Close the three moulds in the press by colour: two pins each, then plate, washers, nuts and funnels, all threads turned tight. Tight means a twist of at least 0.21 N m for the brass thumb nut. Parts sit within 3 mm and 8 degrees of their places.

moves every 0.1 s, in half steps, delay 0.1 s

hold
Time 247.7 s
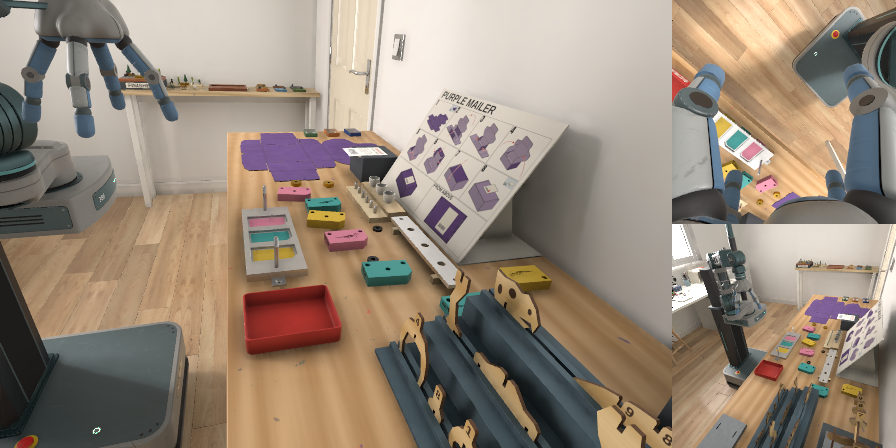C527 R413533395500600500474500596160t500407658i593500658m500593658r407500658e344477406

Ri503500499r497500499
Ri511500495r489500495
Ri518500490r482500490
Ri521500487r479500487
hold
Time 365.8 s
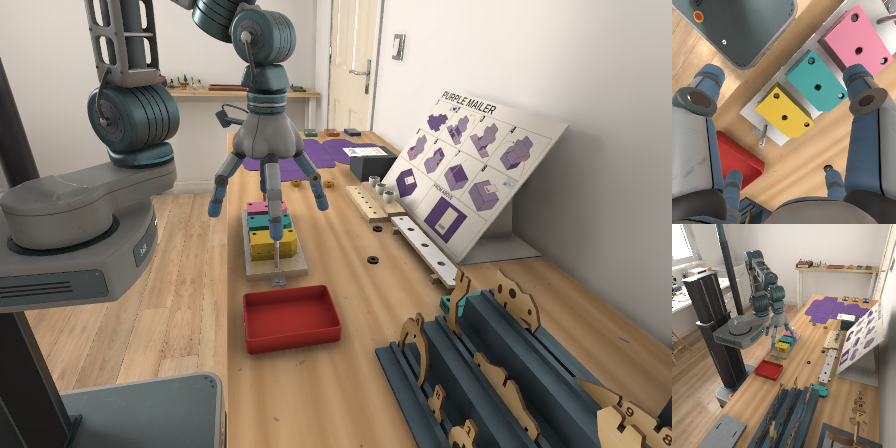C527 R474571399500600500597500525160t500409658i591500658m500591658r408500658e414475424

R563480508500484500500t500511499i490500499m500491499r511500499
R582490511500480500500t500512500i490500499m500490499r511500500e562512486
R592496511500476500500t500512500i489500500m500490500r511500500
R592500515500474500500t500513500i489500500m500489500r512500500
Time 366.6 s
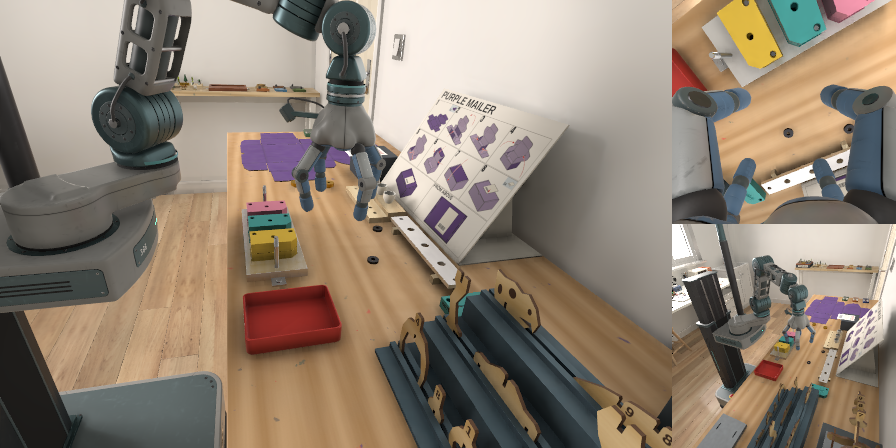C527 R506567403499600500584501554105t500441657i564500658m500564658r437500658e439481418

R596506512502470498500t500505500i488500500m500489500r512500500
R594508512502470498500t500504500i495500500m500490500r505500500
R594512512502472498500i495500500m500495500r505500500
R592524513500472498500m500497499r503500499
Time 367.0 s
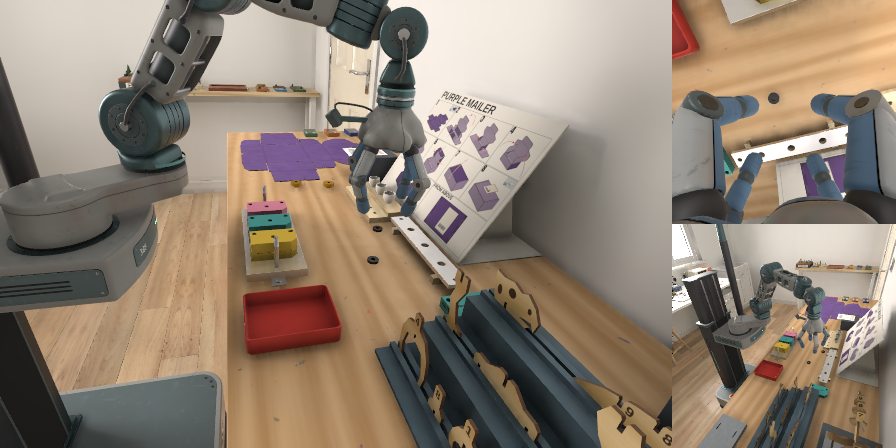C527 R526568406499600500571501571083t500450657i552500658m500552658r449500658e457488415

R585540510500474498500t500507499i488500498m500490498r512500498e578558491
R569552509502478498500t500501500i498500500m500498500r501500500e564558492
R548560505502482498500t500499500
R527556501500486498500
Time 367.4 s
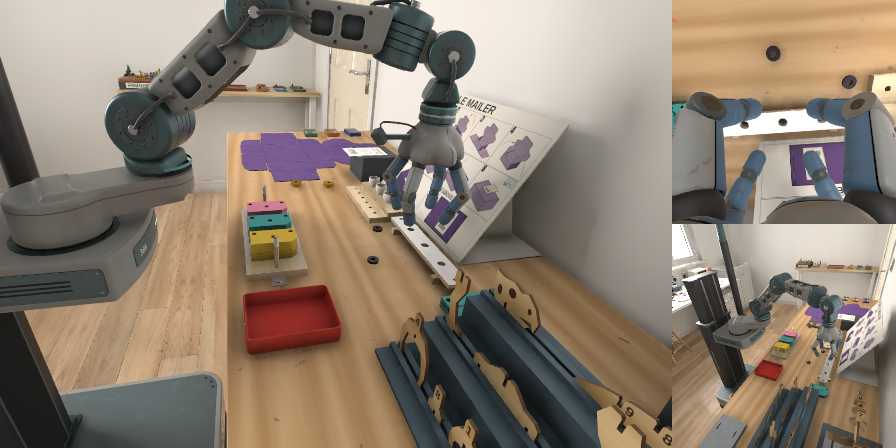C527 R544575409499600500556501583071t500455657i545500657m500545657r456500657e473500413

R512546500500492498500
R502528502
R498512500
R500502500
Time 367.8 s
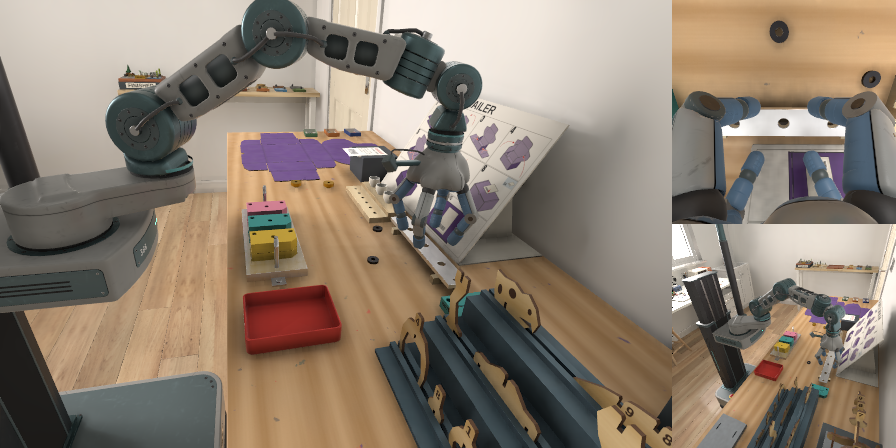C527 R547585409500600500551501586077t500452657i548500658m500548658r452500658e477504412

hold
hold
R500508498
R498518498
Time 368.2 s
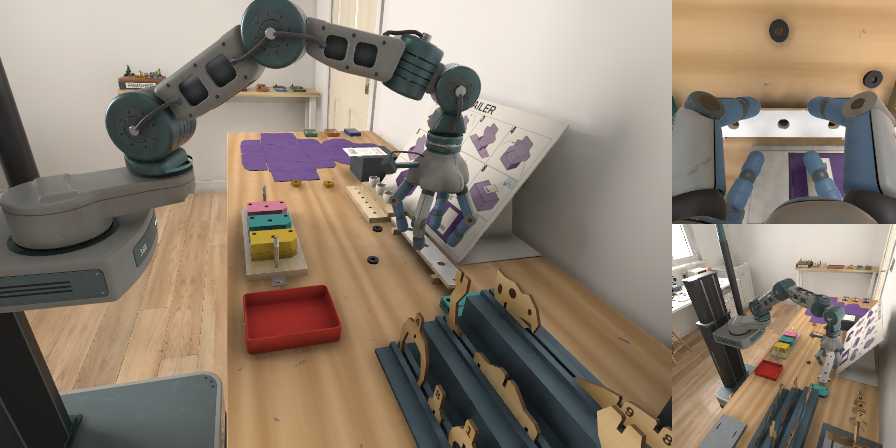C527 R547586409500600500551500586077t500452657i548500658m500548658r452500658e477504412

R500524500
R500524500
R500522500
R500516498
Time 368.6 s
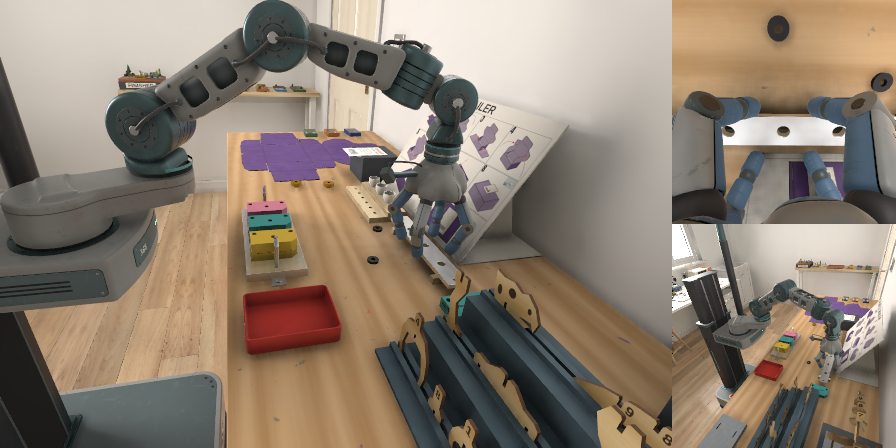C527 R547591409500600500551500586077t500452657i548500658m500548658r452500658e478506412

R500508500
hold
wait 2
Rt500505500i495500500m500495500r505500500
R500500498
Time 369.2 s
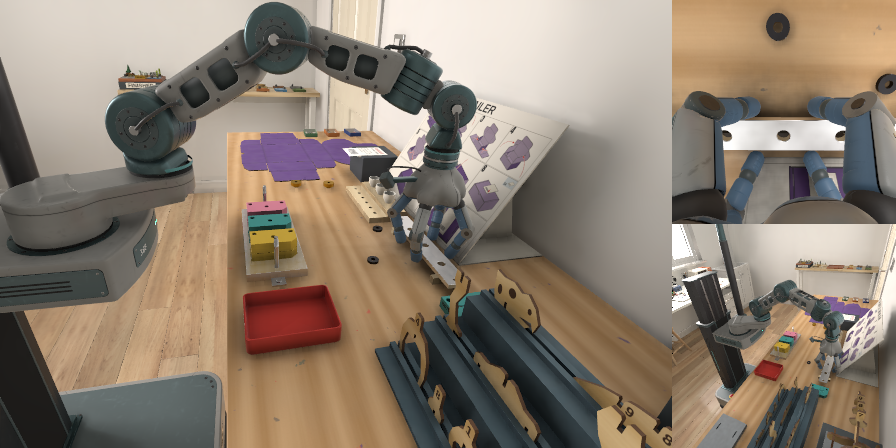C527 R547592409500600500551500586076t500452657i548500658m500547658r452500658e478506412

Rt500505500i495500500m500495500r505500500
Rt500505500i494500500m500494500r505500500
Rt500505500i494500500m500494500r505500500
Rt500505500i494500500m500494500r505500500
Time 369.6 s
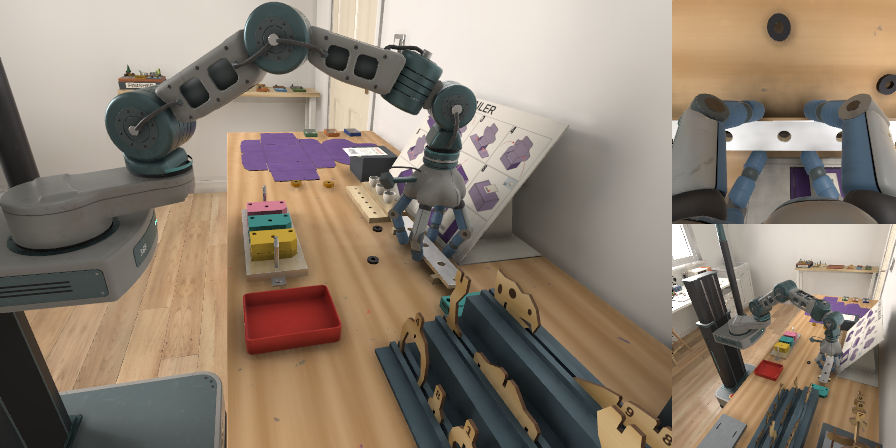C527 R547592409500600500551500586064t500458657i542500658m500541658r458500658e478506412

Rt500500501i494500500m500499500r505500500
Rt500502499i497500499m500496499r503500499
Rt500506498i491500497m500490497r508500497
Rt500510497i486500495m500484495r514500496
Rt500510497i483500494m500482494r516500495
Ri484500495
R496486501m500484495
R492464502
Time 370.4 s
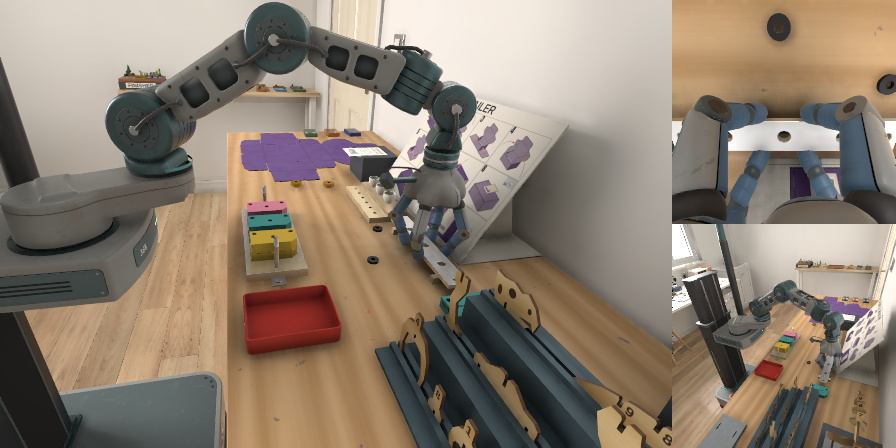C527 R547592409500600500551500586057t500462657i538500657m500538657r462500657e478506412

R470446502
R436438504
R404442510
R384454512
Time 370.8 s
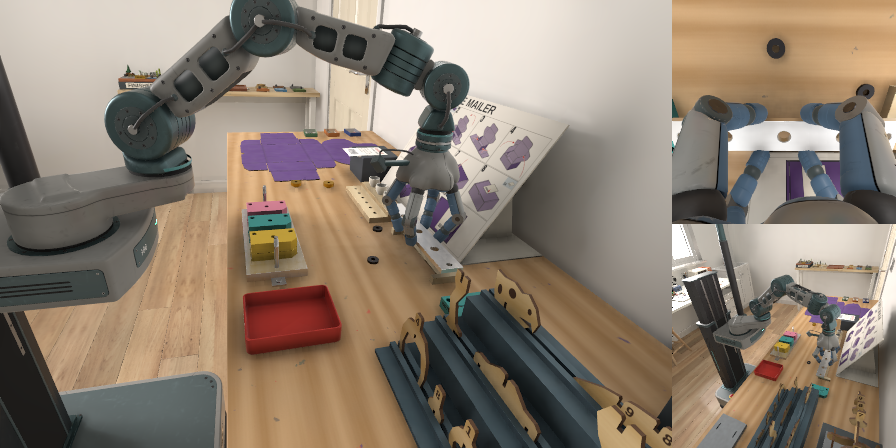C527 R541583409500600500551500586057t500462657i538500657m500538657r462500657e471499414

R374466510
R372472511
R372474511e385456528
R372476511e383464529
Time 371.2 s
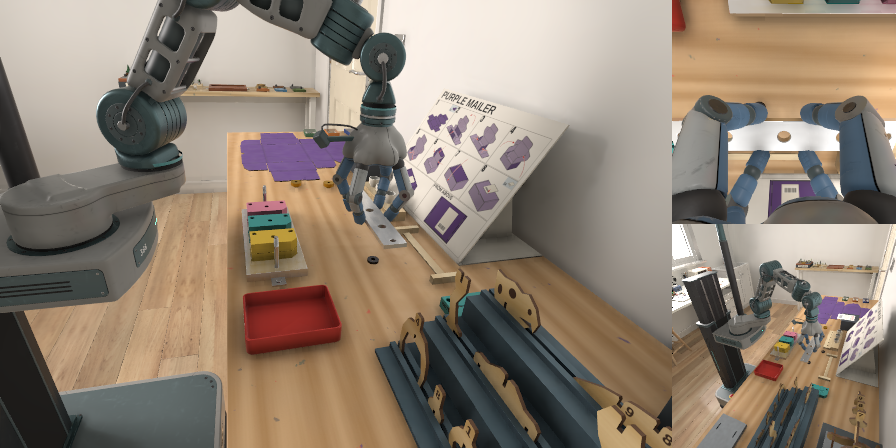C527 R512575411501600500551499586057t500462657i538500657m500538657r462500657e442482420

R370476511
R370476511
R378484512
R390496511
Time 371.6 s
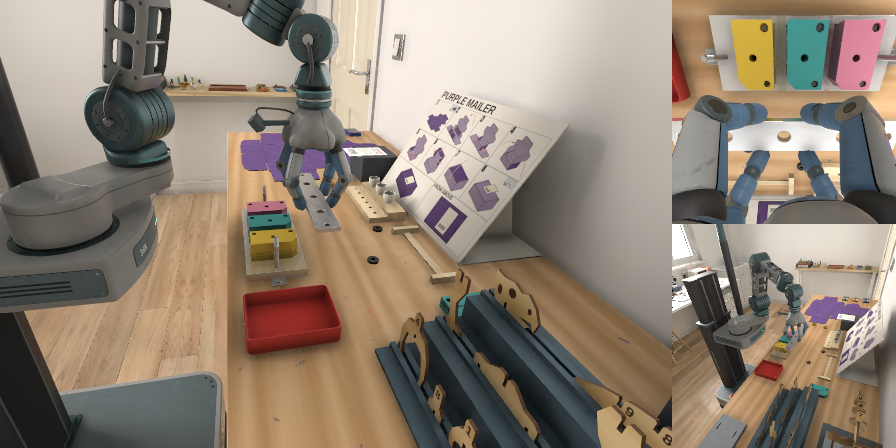C527 R489570413501600500551499586057t500462657i538500657m500538657r462500657e422477424

R420512507
R458528502
R484528501
R496514499
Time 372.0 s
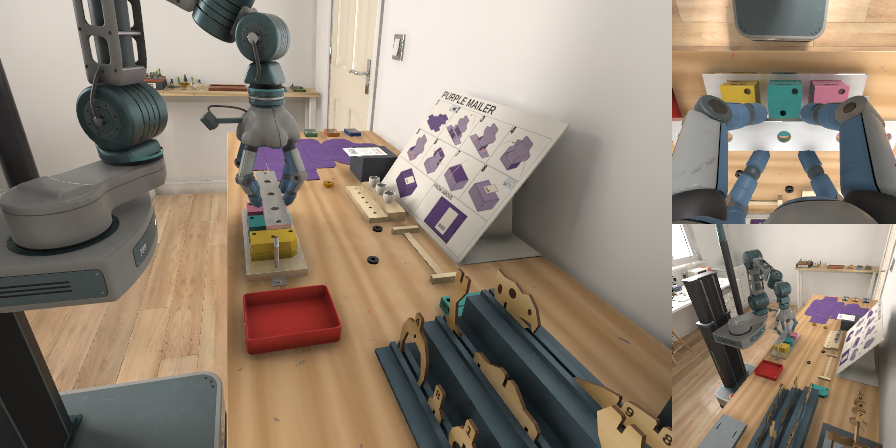C527 R471573415501600500551500586057t500462657i538500657m500538657r462500657e408475428

R498502500
hold
hold
hold
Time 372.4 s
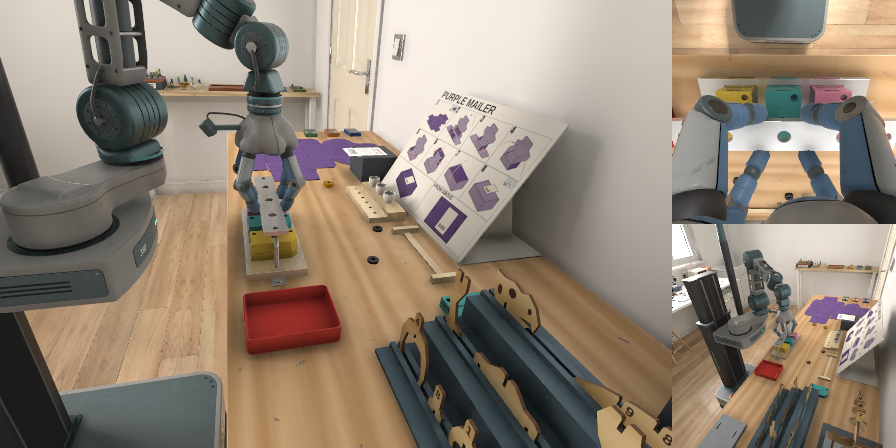C527 R471575415500600500551500586057t500462657i538500657m500538657r462500657e408475427

hold
R502504498
R502508498
R500510498
